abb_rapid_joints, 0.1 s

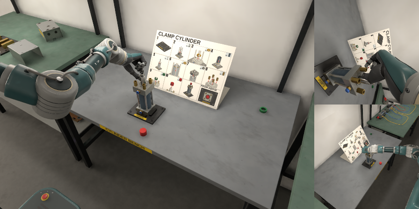R joints 37 50 -48 82 23 -49 9, 636 -363 193, 16 -48 -86, 95 32 0, 9, tips 15 30 124, 15 64 126, 6 44 74, -10 40 66, -22 39 59. Torso joints 900. Base. Camera -12 -885 771, 61 42 -67, 52 -85 -6
MoveAbsJ [36.6,49.8,-48.2,82.4,23.1,-48.8,9.4], vmax, fine, tool0;
g_MoveTo 8.9;
Set_thumb [15.3,30.1,124.5];
Set_index [15.0,64.1,125.5];
Set_middle [5.9,43.8,73.8];
Set_ring [-9.7,39.9,66.1];
Set_little [-21.7,39.0,59.1];
Set_torso [899.6];
Set_base [0.0,0.0,0.0];

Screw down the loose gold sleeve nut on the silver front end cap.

MoveAbsJ [36.6,49.6,-48.1,82.3,22.8,-49.3,9.9], vmax, fine, tool0;
g_MoveTo 3.5;
Set_thumb [15.3,35.1,124.5];
Set_index [16.0,58.1,125.5];
Set_middle [5.7,43.9,74.2];
Set_ring [-9.7,40.0,65.8];
Set_little [-21.5,39.0,59.3];
Set_base [0.1,-0.1,0.0];
